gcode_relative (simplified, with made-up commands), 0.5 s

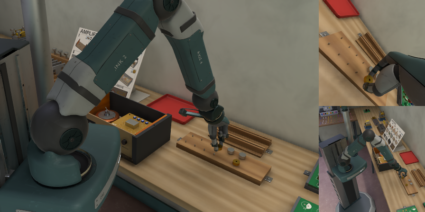R 421 406 83, 13 -13 -98, 47 88 -5, 9, tips 15 30 124, 15 64 125, 7 44 69. Base. Camera 334 -535 722, -11 87 -48, 99 16 5

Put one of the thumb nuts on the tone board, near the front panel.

G91 G1 X-103.3 Y12.9 Z44.5 A-0.6 B0.3 C9.9 S0.0
M100 (middle) 0.1 0.1 -3.4
